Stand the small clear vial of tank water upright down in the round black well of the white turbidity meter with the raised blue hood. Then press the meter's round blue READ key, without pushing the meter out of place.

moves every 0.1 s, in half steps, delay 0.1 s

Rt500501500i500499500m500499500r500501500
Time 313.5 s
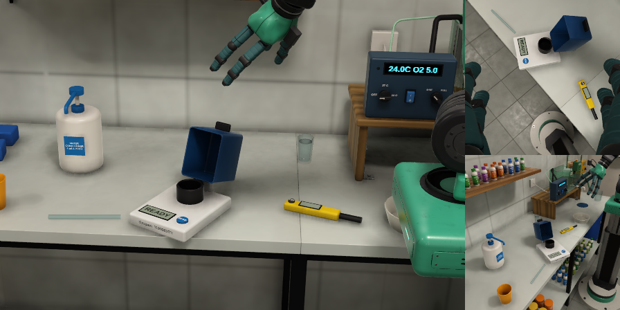C524 R509611603459581542566495575126t518426647i518574647m482574647r482426647e599526556

R506510515498502501500t500512500i500488500m500488500r500512500
R516526537494504501500
R526544559489508501500t500511499i500489499m500489499r500511499
R532556574489512501500t500507499i500490499m500490499r500510499
R535560581491514505500t500506500i500489500m500489500r500511500
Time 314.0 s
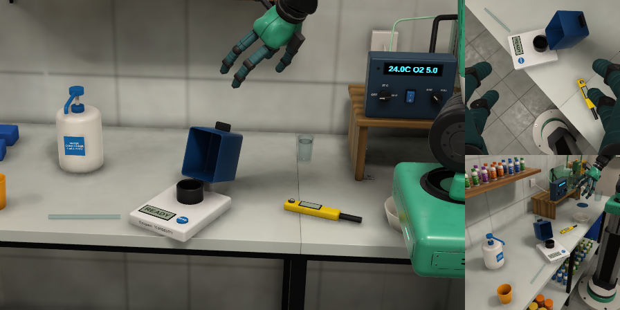C524 R513617611460583539569499572105t518439647i518561647m482561647r482439647e597527557

R536562583492514507500t500505500i500488500m500488500r500512500
R537560580494514506500t500506500i500488500m500488500r500512500
R535560581496516505500t500507500i500488500m500488500r500512500
R535562581497518506500t500508500i500488500m500488500r500512500
R536562583498520505500t500509500i500495500m500495500r500505500
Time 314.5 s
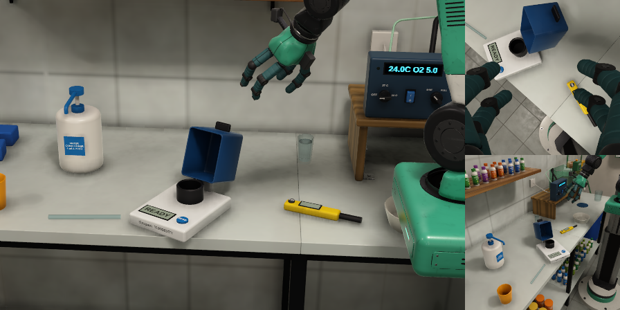C524 R521633631461584539578507562079t518449646i518543647m482543647r482456647e587529568

R536560583500520504500t500509500i500495500m500495500r500505500
R537560584502520504500t500509500i500496500m500496500r500504500
R536560585505522502500t500505500
R537560584506522499500t500509499i500484497m500484497r500516497
R536562583505524497500t500505500i500499500m500499500r500501500
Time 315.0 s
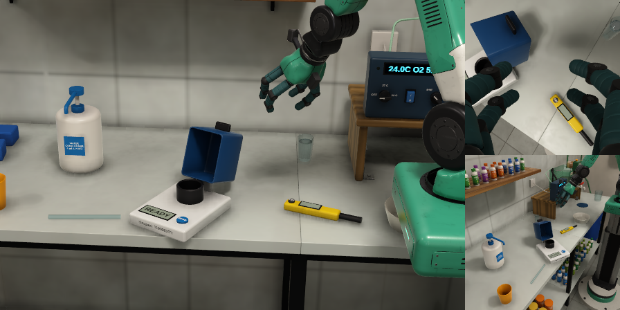C524 R530650654467582547588509546056t518462646i518534646m482534646r482466646e577537590

R535564581505524497500t500512498i500484497m500484497r500516497
R534562582507524496500t500500501i500506501m500506501r500494501
R533562580506524494500
R533562580504524495500t500495501
R531564581504524495500
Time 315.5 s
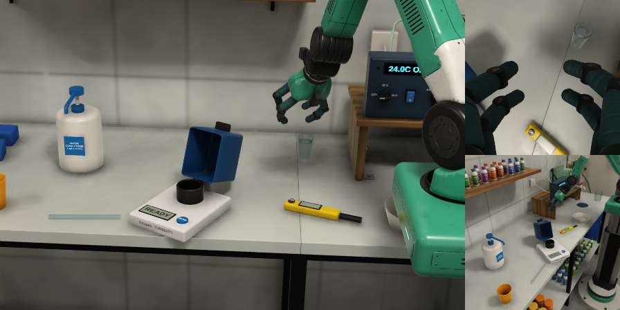C524 R538665673479581555596505529050t518466647i518532646m482532646r482468646e571546605

R531562581504524495500
R531562581506524494500
R528554571504520495500
R525544557504518498500
R515526535504512498500
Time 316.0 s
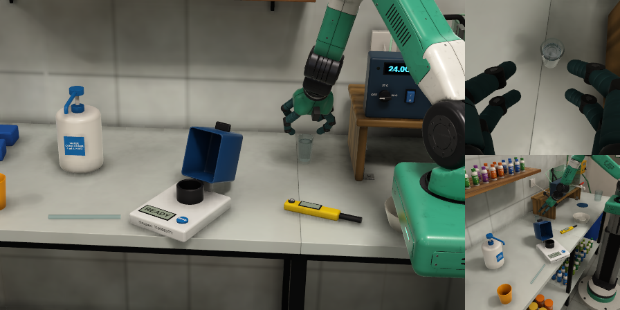C524 R546680693493580560599500510053t518465647i518534646m482534646r482466646e567562622

R506512515
hold
hold
hold
R501522513
